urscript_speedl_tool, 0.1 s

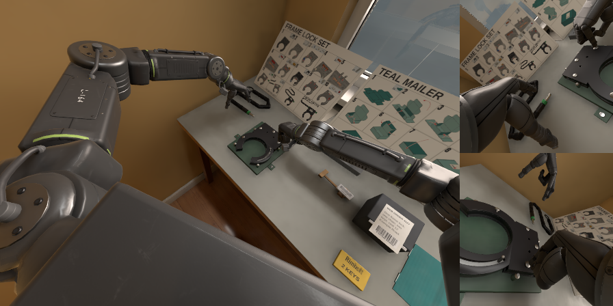R 199 535 403, -3 99 12, -27 -12 96, 0, tips 18 37 68, 15 38 104, 5 37 62, -9 33 56, -19 32 50. L 32 475 548, 0 100 0, -90 0 -44, 81, tips 13 11 103, 20 -89 104, 6 -90 105, -9 -33 55, -18 -33 50. Base. Camera 1368, 0 84 54, 100 0 0

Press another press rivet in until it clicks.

speedl(in_tool([0.000, 0.000, 0.000, 0.00, 0.00, 0.00]), a=5) # right
rq_move(255) # right
set_thumb([0.000, 0.000, 0.000]) # right
set_index([0.009, -0.004, 0.006]) # right
set_middle([0.000, 0.000, 0.000]) # right
set_ring([0.000, 0.000, 0.000]) # right
set_little([0.000, 0.000, 0.000]) # right
speedl(in_tool([0.000, 0.000, 0.000, 0.00, 0.00, 0.00]), a=5) # left
rq_move(0) # left
set_thumb([0.000, 0.000, 0.000]) # left
set_index([0.000, 0.000, 0.000]) # left
set_middle([0.000, 0.000, 0.000]) # left
set_ring([0.000, 0.000, 0.000]) # left
set_little([0.000, 0.000, 0.000]) # left
set_base([0.000, 0.000, 0.00])
